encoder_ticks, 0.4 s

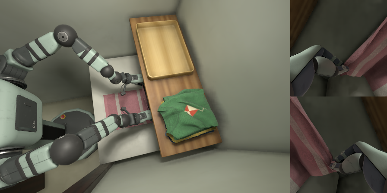R joints 119 -3 21 85 19 27 -12, 681 -83 140, 41 -9 -91, 90 20 39, 0, tips 13 30 105, 15 42 105, 2 39 106, -11 38 103. L joints 112 17 42 86 29 34 -23, 681 135 139, 39 2 -92, -92 -1 -39, 0, tips 17 -30 106, 14 -42 105, 4 -40 105, -11 -38 103. Torso joints 688. Base. Camera 539 -209 965, 16 29 -94, 97 -22 10
3406,2009,2292,3011,2268,2351,1913,0,13,30,105,15,42,105,2,39,106,-11,38,103,3323,2245,2522,3032,2376,2430,1787,0,17,-30,106,14,-42,105,4,-40,105,-11,-38,103,688,0,0,2048

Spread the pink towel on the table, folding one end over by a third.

3395,2021,2259,3055,2185,2313,1842,0,15,53,96,16,29,100,4,32,102,-11,39,102,3299,2252,2525,3063,2413,2396,1819,0,15,-53,97,16,-30,100,4,-36,103,-11,-38,103,688,0,0,2048
